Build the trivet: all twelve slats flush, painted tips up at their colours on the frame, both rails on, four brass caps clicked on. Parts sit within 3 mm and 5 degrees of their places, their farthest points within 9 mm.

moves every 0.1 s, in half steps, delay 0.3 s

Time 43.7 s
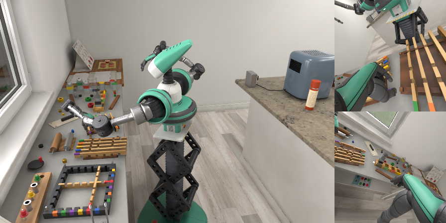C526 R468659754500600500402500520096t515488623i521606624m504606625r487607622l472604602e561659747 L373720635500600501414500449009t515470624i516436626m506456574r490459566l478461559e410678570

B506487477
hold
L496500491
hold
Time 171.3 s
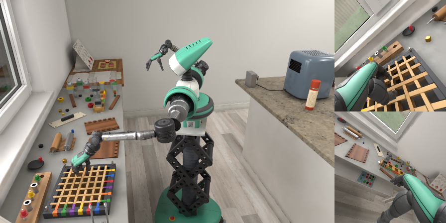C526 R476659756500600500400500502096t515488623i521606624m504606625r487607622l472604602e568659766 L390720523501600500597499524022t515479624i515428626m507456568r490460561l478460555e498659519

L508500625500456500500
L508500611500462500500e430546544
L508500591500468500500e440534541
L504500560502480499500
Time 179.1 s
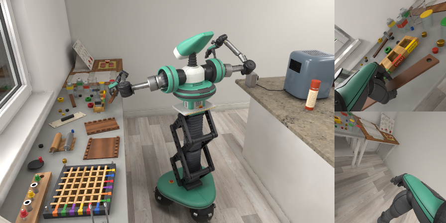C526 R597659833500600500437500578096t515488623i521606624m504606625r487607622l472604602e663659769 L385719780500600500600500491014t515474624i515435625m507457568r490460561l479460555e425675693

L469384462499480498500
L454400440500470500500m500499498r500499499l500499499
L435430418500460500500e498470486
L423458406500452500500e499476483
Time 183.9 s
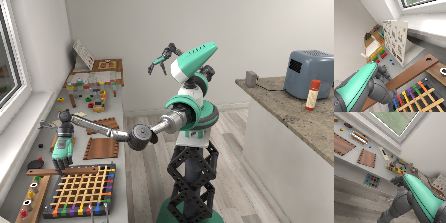C526 R482658726500600500400500505096t515488623i521606624m504606625r487607622l472604602e574659734 L389679472500600500497500600015t515474624i515435625m507455563r490458556l478458551e468659505

hold
hold
hold
hold
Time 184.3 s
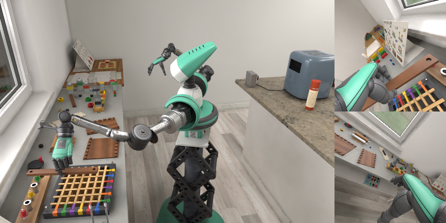C526 R481659727500600500400500505096t515488623i521606624m504606625r487607622l472604602e573659733 L389679473500600500496500600015t515474624i515435625m507455563r490458556l478458551e469659505

hold
L518518496500498500500
L533542491
L533568487500496500500
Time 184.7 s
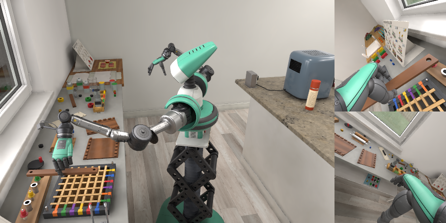C526 R481659726500600500400500505096t515488623i521606624m504606625r487607622l472604602e573659733 L389679472500600500496500600015t515474624i515435625m507455563r490458556l478458551e469659505

L522584490
L511590495
L504586498500500500500
L503582501
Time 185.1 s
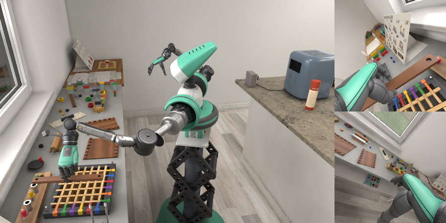C526 R481659726500600500400500505096t515488623i521606624m504606625r487607622l472604602e573659733 L395689470500600500494500600015t515474624i515435625m507455563r490458556l478458551e475663499

L502580499
L502574499
L500564500t500488497r500499499
L500538500
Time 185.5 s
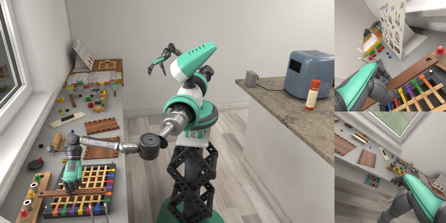C526 R481659726500600500400500505096t515488623i521606624m504606625r487607622l472604602e573659733 L396708470500600500494500600015t515474624i515435625m507455563r490458556l478458551e480666497

hold
L500500500
hold
hold
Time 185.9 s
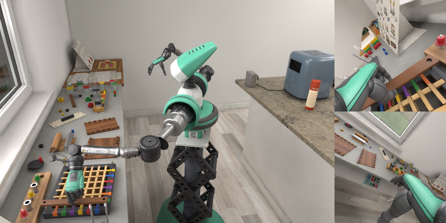C526 R481659726500600500400500505096t515488623i521606624m504606625r487607622l472604602e573659733 L396719470500600500494500600015t514474624i515435625m507455563r490457556l478458551e481669497

L500506500
L501512502503498501500
L501514502
L502512499503498501500
L502510499
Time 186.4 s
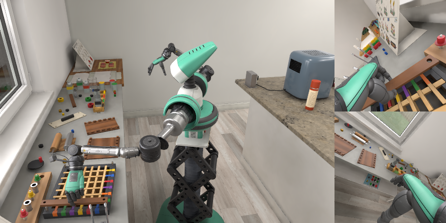C526 R481659726500600500400500505096t515488623i521606624m504606625r487607622l472604602e573659733 L396720470500600500494500600015t514474624i515435625m507455563r490457556l478458551e481669497

L502510499
L500510500
L500508500
L500504500
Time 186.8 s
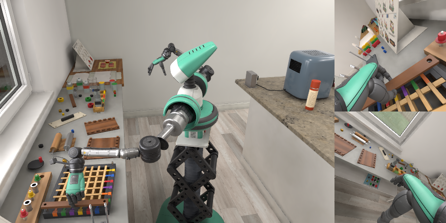C526 R481659726500600500400500505096t515488623i521606624m504606625r487607622l472604602e573659733 L396723470500600502493498600015t514474624i515435625m507455563r490457556l478458551e481670497

hold
hold
hold
L500502500
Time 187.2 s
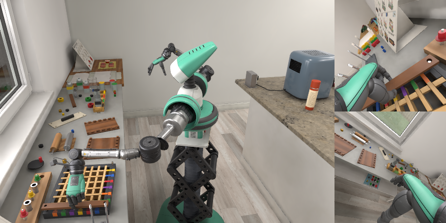C526 R481659726500600500400500505096t515488623i521606624m504606625r487607622l472604602e573659733 L396724470500600502493498600015t514474624i515435625m507455563r490457556l478458551e481671497

L500506500
L501510502
L501510502
L500510500
L500512500
L500512500
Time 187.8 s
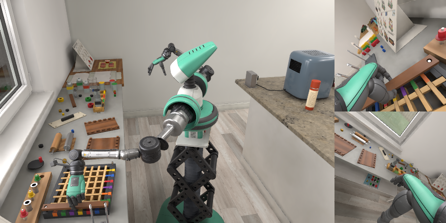C526 R481659726500600500400500505096t515488623i521606624m504606625r487607622l472604602e573659733 L396726470500600502493498600015t514474624i515435625m507455563r490457556l478458551e481671497

L500510500
L500506500
hold
hold
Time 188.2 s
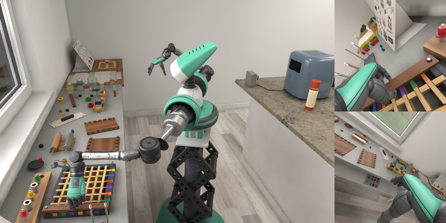C526 R481659726500600500400500505096t515488623i521606624m504606625r487607622l472604602e573659733 L396728470500600502493498600015t514474624i515435625m507455563r490457556l478458551e481672497

hold
Ri499500500m500490500r500497501 L500500500
Ri497500500m500466493r500476499l501488505
Ri495500500m501446471r501442481l504457504
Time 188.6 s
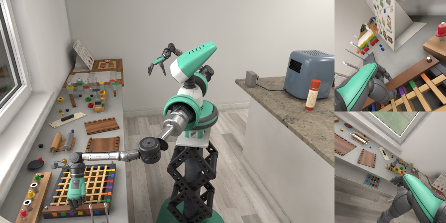C526 R481659726500600500400500505096t515488623i521606624m504606625r487607622l472604602e573659733 L396729470500600502493498600015t514474624i515435625m507455563r490457556l478458551e481672497

Ri495500500m502452457r502441455l507438480
Rm501475463r502464451l505452456
Rr501490469l502480458
Rm501498493l501498479
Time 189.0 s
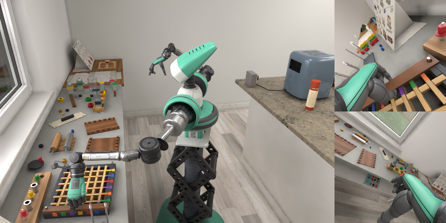C526 R481659726500600500400500505079t515488623i517605624m505558606r488560612l474573609e573659733 L396729470500600502493498600015t514474624i515435625m507455563r490457556l478458551e481672497

Rm501500495
Rr501500498l501500498
Rr501500498 Lt502488497i502510498
Rl500500498 Lt501494499i501505499
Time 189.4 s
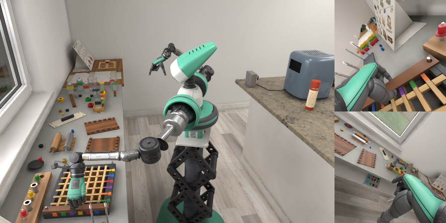C526 R481659726500600500400500505072t515488623i515605624m506543578r490539570l479538563e573659733 L396729470500600502493498600015t514474624i515435625m507455563r490457556l478458551e481672497

Rr500500498 L500498500t500501500i499500500
Rl500501499 Li500499500
Rr500501499l500501499 Lt500502500i500499500
L500492500t500502500i500498500
Rr500501499 L500482500t500503500i500497500
L500462500t500505500i500494500m500501505r500501502l500501501
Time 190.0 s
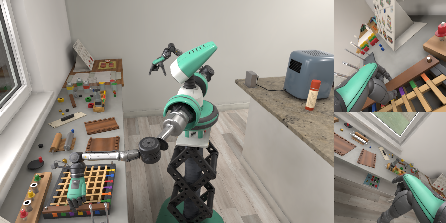C526 R481659726500600500400500505072t515488623i515605624m507544575r490539567l479538560e573659733 L396729470500600502493498600017t514476624i515433626m507455563r490457556l478458551e481672497

L501442502497500499500t500503500m500501506r500502506l501502505
L501434502m499500506r500501504l500501504e498478496
L501436502497500499500t501500500m499500506r500501507l500501503
L502454499m500501505l501502503
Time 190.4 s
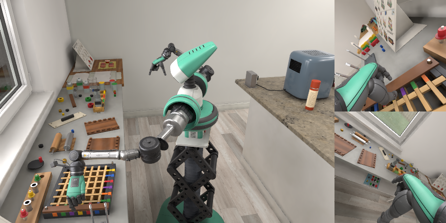C526 R481659726500600500400500505072t515488623i515605624m507544575r490540566l479539560e573659733 L396725470500600502493498600022t514479624i515429626m507455564r490458556l478459551e481671497

L500480500m500500502r500501504
L500496500m500500502r500500502l501501502
Ll500500501
Ll500499501
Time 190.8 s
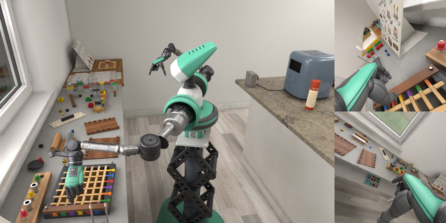C526 R481659726500600500400500505072t515488623i515605624m507544575r490540566l479539560e573659733 L396713470500600500493500600024t515480624i515426626m506456572r490460564l478461556e481667496

L500500500
Ll500499501
B503498498
B506495495
B510491491
B514488488
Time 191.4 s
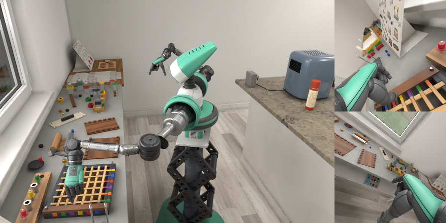C526 R481659726500600500400500505072t515488623i515605624m507544575r490540566l479539560e573659733 L396712470500600500493500600024t515480624i515426626m506457574r490460566l479461559e481667496

B518485484
B521483481
B523480479
B526477476
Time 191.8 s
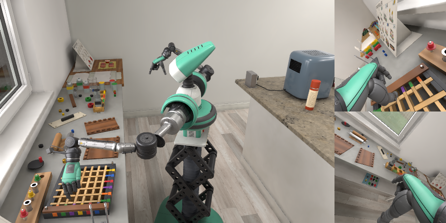C526 R481658731500600500400500508072t515488623i515605624m507544575r490540566l479539560e573659737 L390712477500600500495500600024t515480624i515426626m506457574r490460566l478461559e475667502

B530474473
B533471470
B536469469
B538467466
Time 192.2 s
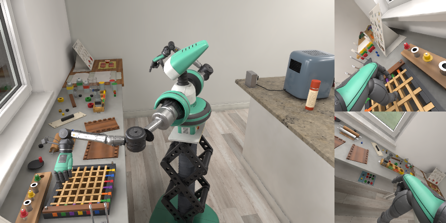C526 R481658744500600500401500514072t515488623i515605624m507544575r490540566l479539560e573659744 L375712497500600500501500600024t515480624i515426626m506457574r490460566l478461559e461667516

B540465464
B541463462
B543461461
B545460459
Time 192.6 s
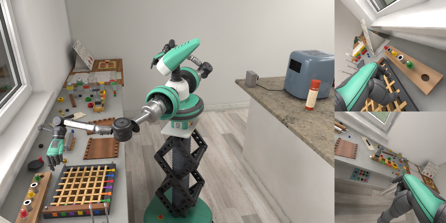C526 R482659765500600500403500523072t515488623i515605624m507544575r490540566l479539560e574659756 L354712528500600500510500599024t515480624i515426626m506457574r490460566l478461559e441667539

B546459458
B547458457
B547457457
B548457457
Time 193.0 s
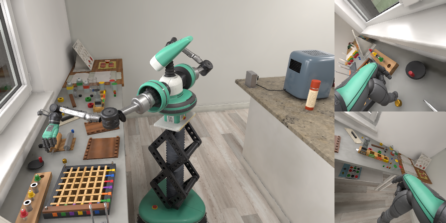C526 R487658790500600500406500534072t515488623i515605624m507544575r490540566l479539560e577659771 L332712570500600500522500598024t515480624i515426626m506457574r490460566l478461559e420667571

B548457457
B548457456
B547458457
B547459458
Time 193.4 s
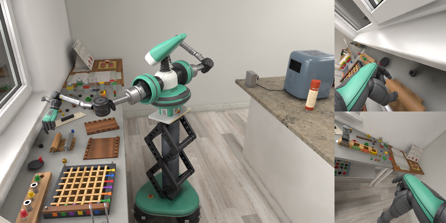C526 R495659818500600500411500545072t515488623i515605624m507544575r490540566l479539560e582659787 L313712618500600500534500594024t515480624i515426626m506457574r490460566l478461559e401667608

B546459459
B544460459
B542462461
B541464463
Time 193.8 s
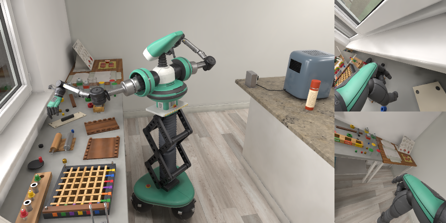C526 R506659844500600500417500556072t515488623i515605624m507544575r490540566l479539560e589659802 L301712669500600500545500589024t515480624i515426626m506457574r490460566l478461559e387667647

B539465465
B537467466
B535470468
B532473471
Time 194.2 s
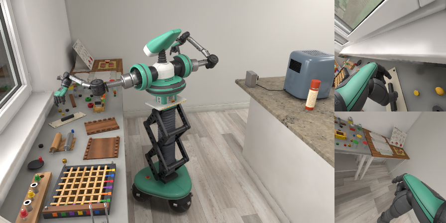C526 R520659866500600500424500565072t515488623i515605624m507544575r490540566l479539560e597659815 L296712716500600500555500583024t515480624i515426626m506457574r490460566l478461559e379667684

B529475474
B526477477
B523480480
B519483483
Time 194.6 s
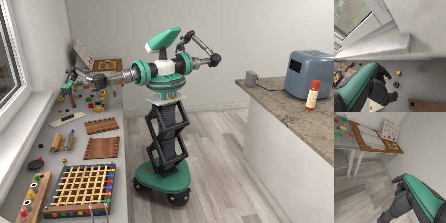C526 R532659883500600500431500572072t515488623i515605624m507544575r490540566l479539560e604659824 L295712754500600500563500578024t515480624i515426626m506457574r490460566l478461559e375667715

B516487486
B513490489
B509493492
B505495495
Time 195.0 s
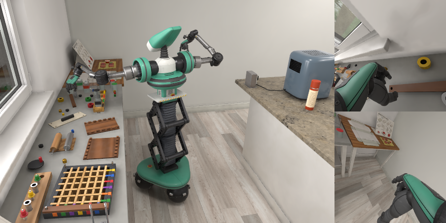C526 R542659893500600500435500576072t515488623i515605624m507544575r490540566l479539560e610659831 L297712779500600500568500574024t515480624i515426626m506457574r490460566l478461559e374667735

hold
hold
hold
hold
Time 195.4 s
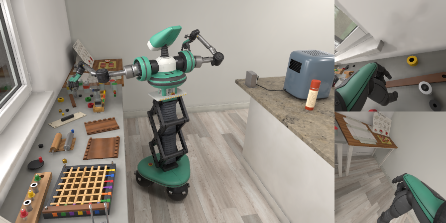C526 R545659897500600500437500578072t515488623i515605624m507544575r490540566l479539560e612659833 L298712789500600500569500572024t515480624i515426626m506457574r490460566l478461559e374667744

hold
hold
hold
hold
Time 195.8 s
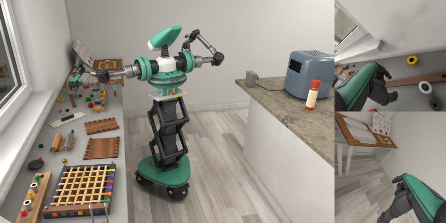C526 R546658897500600500437500578072t515488623i515605624m507544575r490540566l479539560e612659833 L298712789500600500570500572024t515480624i515426626m506457574r490460566l478461559e374667744

hold
hold
hold
hold
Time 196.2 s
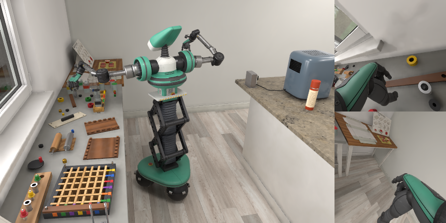C526 R546659897500600500437500578072t515488623i515605624m507544575r490540566l479539560e612659833 L298712789500600500570500572024t515480624i515426626m506457574r490460566l478461559e374667744

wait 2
L487502501500516500500t500502500i500499500
L472506502500532500500
L463520502500542500500
L459536502500546500500
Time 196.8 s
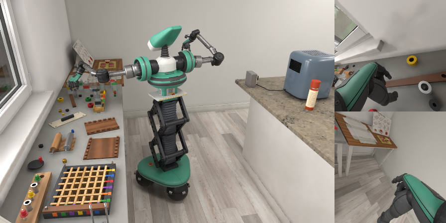C526 R546659897500600500437500578072t515488623i515605624m507544575r490540566l479539560e612659833 L298712789500600500570500571024t515480624i515426626m506457574r490460566l478461559e374667744

L465554501500538500500
L478564501501526502500
L490564502
L496554500501504502500
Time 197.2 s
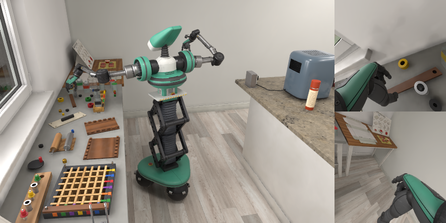C526 R546659897500600500437500578072t515488623i515605624m507544575r490540566l479539560e612659833 L290718790501600500588500547027t515482624i515425626m506456574r490460566l478461559e374667742

L499532498
hold
hold
hold
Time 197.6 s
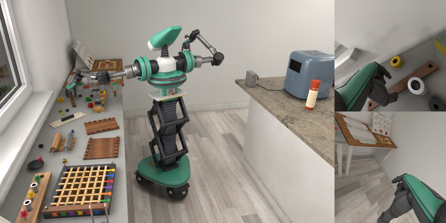C526 R546659897500600500437500578072t515488623i515605624m507544575r490540566l479539560e612659833 L288730790500600500592500540027t515482624i515425626m506456574r490460566l478461559e375670742

L501500502
hold
hold
L501514502
L503528501
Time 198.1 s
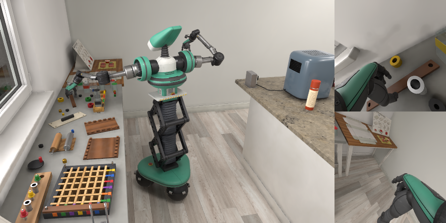C526 R546659897500600500437500578072t515488623i515605624m507544575r490540566l479539560e612659833 L289731790500600500592500540027t515482624i515425626m506456574r490460566l478461559e375670742

L503532501
L500526500
L500518500
L500512500
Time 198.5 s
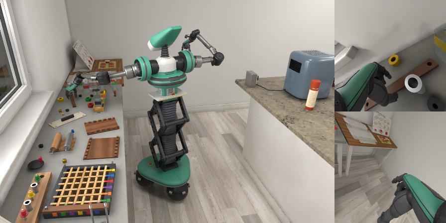C526 R546659897500600500437500578072t515488623i515605624m507544575r490540566l479539560e612659833 L289734790500600500592500540027t515482624i515425626m506456574r490460566l478461559e375671743

L500506500
hold
hold
hold
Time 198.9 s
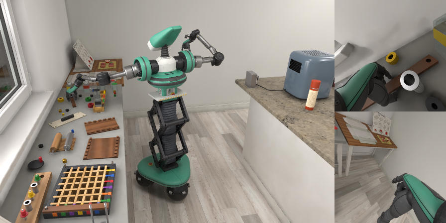C526 R545659897500600500437500578072t515488623i515605624m507544575r490540566l479539560e612659833 L289738790500600500592500540027t515482624i515425626m506456574r490460566l478461559e375673743

Li500499499
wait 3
Lt500496500i500504500
L500500500t500495500
hold
Lt500496500i500503500
Lt500496500i500503500
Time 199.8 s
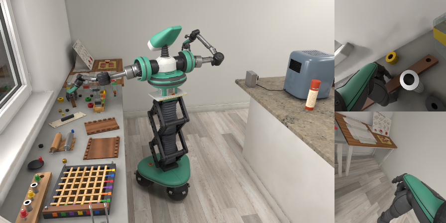C526 R546659897500600500437500578072t515488623i515605624m507544575r490540566l479539560e612659833 L289738790500600500592500540026t515482624i515425625m506456574r490460566l478461559e375673743

Lt500496500i500503500
L500500500t500496500i500503501
Lt500496500i500503501
Lt500495500i500504500
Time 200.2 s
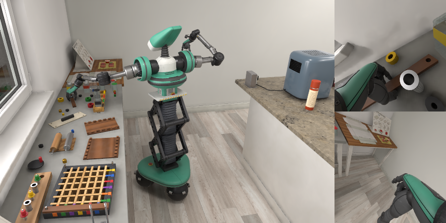C526 R546659897500600500437500578072t515488623i515605624m507544575r490540566l479539560e612659833 L289738790500600500592500540019t515477624i515429625m506456574r490460566l478461559e375673743

Lt500499500i500502500
Lt500496499i500507499r500500499
Lt500491497i501511497m500500497r500500497l501500498
Lt501488497i502513497
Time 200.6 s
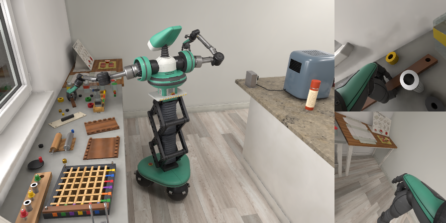C526 R546659897500600500437500578072t515488623i515605624m507544575r490540566l479539560e612659833 L289738790500600500592500540015t515473625i515431626m506456574r490460566l478461559e375673743

Lm500500497r500500497l501499497
Lt501487497m500500497r500500497
Li501512497m500500497l500500498
Lm500500497r500500497l500500498
hold
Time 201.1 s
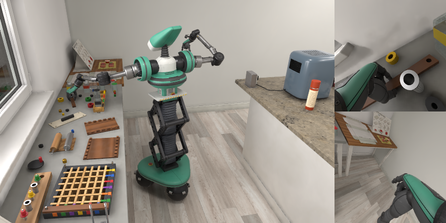C526 R546659897500600500437500578072t515488623i515605624m507544575r490540566l479539560e612659833 L289738790500600500592500540013t515473624i516433626m506456571r490460562l479460556e375673743

Lt501488497m500500497r500499497l500499498
hold
L500494500m500500497r500499498l500499498
L500478500
L500454500
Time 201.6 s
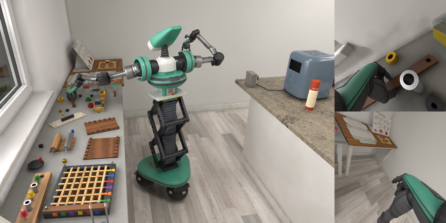C526 R546659897500600500437500578072t515488623i515605624m507544575r490540566l479539560e612659833 L289738790500600500592500540013t515473624i515433626m506456566r490459558l478459553e375673743

L502422499m500499499r500499499l500499499
L501398497
L505386497499498498500
L513384494499494498500
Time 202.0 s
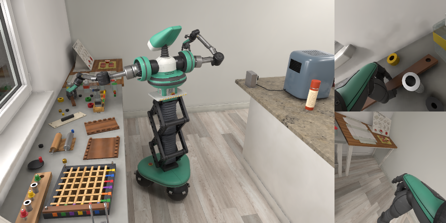C526 R545659897500600500437500578072t515488623i515605624m507544575r490540566l479539560e612659833 L289734791500600500592500540013t515473624i515433626m506456564r490459557l478459552e375672742

L525388488500488500500
L543398478500480500500
L567416469500470500500
L583438461499464498500
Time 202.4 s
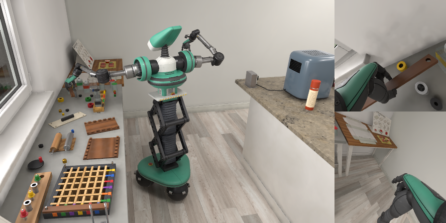C526 R546659897500600500437500578072t515488623i515605624m507544575r490540566l479539560e612659833 L290711790500600500591500541014t515473624i515433626m506455563r490458556l478458551e375666740

L582466459499464498500
L566486467499470498500
L536498483499482498500
hold
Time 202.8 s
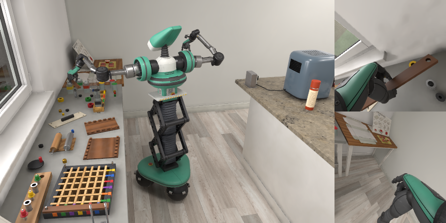C526 R545659897500600500437500578072t515488623i515605624m507544575r490540566l479539560e612659833 L302693784499600500581501558014t515473624i515433626m506455563r490458556l478458551e377660732

hold
hold
hold
hold
